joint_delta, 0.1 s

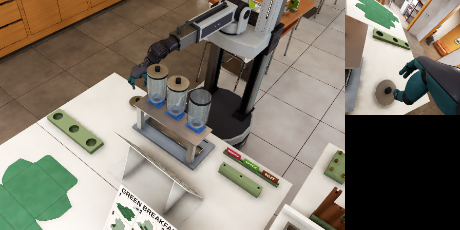R joints 6 87 106 -21 -56 37, 730 -117 925, 0 0 -100, 81 -59 0, 41, tips 15 20 122, 24 76 123, 6 76 123, -9 31 78, -18 32 70. Torso joints 654. Base. Camera 1637 780 2067, -55 -40 -73, -64 77 6

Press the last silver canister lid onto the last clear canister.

R509451505479542537499t500501500i500500500r500500500l500500501 B500500500
